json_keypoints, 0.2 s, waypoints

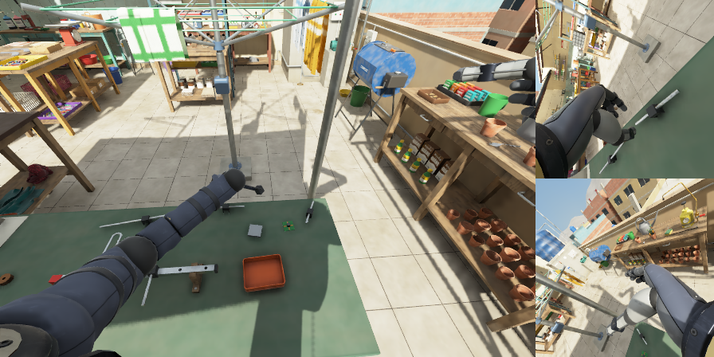R 460 -210 634, 81 48 -33, 48 -87 -11, 96, tips 15 -12 123, 21 106 124, 4 106 125, -13 107 122, -28 104 102. L 638 310 97, -14 43 -89, -96 -29 1, 22, tips 16 -21 124, 15 -72 125, 7 -43 74, -10 -40 66, -22 -39 59. Base. Camera 131 16 722, 71 14 -69, 20 -98 0
{"right": {"points": [362.4, -268.2, 673.0, 432.2, -159.5, 640.2, 487.4, -260.7, 627.6], "thumb": [14.9, -12.0, 123.1], "index": [21.1, 105.6, 124.2], "middle": [3.9, 106.3, 125.3], "ring": [-12.6, 106.7, 121.6], "little": [-28.2, 104.4, 102.2]}, "left": {"points": [655.0, 257.8, 203.3, 618.4, 303.7, 96.7, 658.0, 315.9, 96.3], "thumb": [15.5, -21.1, 124.2], "index": [15.3, -72.0, 125.1], "middle": [6.6, -43.2, 74.4], "ring": [-9.9, -40.4, 65.8], "little": [-21.6, -39.4, 59.2]}, "base": [0.0, 0.0, 0.000]}

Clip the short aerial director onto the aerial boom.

{"right": {"points": [362.3, -268.2, 673.0, 432.0, -159.4, 640.3, 487.4, -260.6, 627.6]}, "left": {"points": [664.7, 243.9, 177.0, 630.2, 294.7, 71.9, 670.4, 304.7, 71.7], "thumb": [15.8, -21.1, 124.2], "index": [15.6, -72.6, 125.1], "middle": [6.5, -43.4, 73.8], "ring": [-9.9, -40.4, 66.0], "little": [-21.5, -39.4, 59.2]}}
